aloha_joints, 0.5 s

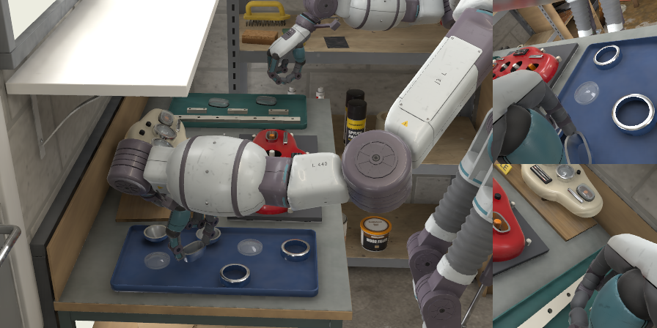R joints -9 50 11 125 54 -62 -6, 464 -390 119, 0 0 -100, 91 42 0, 0, tips 24 48 133, 28 65 135, 9 54 86. L joints 54 40 -40 68 86 -105 -115, 644 361 62, 0 -1 -100, 66 75 0, 32, tips 21 -21 153, 22 -93 154, 9 -55 79. Torso joints 539. Base. Camera 451 1592 925, 6 -88 -48, -100 -6 -1
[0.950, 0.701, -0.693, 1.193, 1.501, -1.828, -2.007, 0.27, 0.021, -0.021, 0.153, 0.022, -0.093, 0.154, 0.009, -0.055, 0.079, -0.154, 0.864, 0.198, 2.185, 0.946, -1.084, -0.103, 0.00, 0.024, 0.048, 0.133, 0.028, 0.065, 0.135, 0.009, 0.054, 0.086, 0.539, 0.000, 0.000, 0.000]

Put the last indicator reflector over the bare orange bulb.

[0.857, 0.734, -0.626, 1.418, 1.546, -1.750, -1.733, 0.15, 0.022, -0.029, 0.152, 0.023, -0.087, 0.154, 0.009, -0.055, 0.078, -0.155, 0.864, 0.199, 2.185, 0.946, -1.084, -0.103, 0.00, 0.025, 0.050, 0.132, 0.028, 0.063, 0.135, 0.008, 0.054, 0.086, 0.539, 0.000, 0.000, 0.000]
